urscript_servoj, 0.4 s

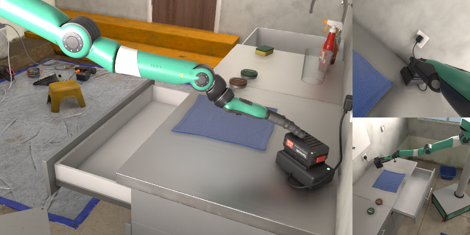R joints 31 60 23 -13 -31 11, 868 -479 211, 18 -21 -96, 79 -55 27, 36, tips 72 128 92, 37 177 119, 6 190 125. Camera 244 -1269 815, 36 80 -48, 92 -38 5
servoj([0.5367, 1.0422, 0.4006, -0.2249, -0.5359, 0.1964])
rq_move(179)
set_thumb([0.072, 0.128, 0.092])
set_index([0.037, 0.177, 0.119])
set_middle([0.006, 0.190, 0.125])

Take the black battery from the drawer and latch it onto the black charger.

servoj([0.5374, 1.0126, 0.5341, -0.1799, -0.7000, 0.1435])
rq_move(194)
set_index([0.038, 0.173, 0.124])
set_middle([0.006, 0.181, 0.135])
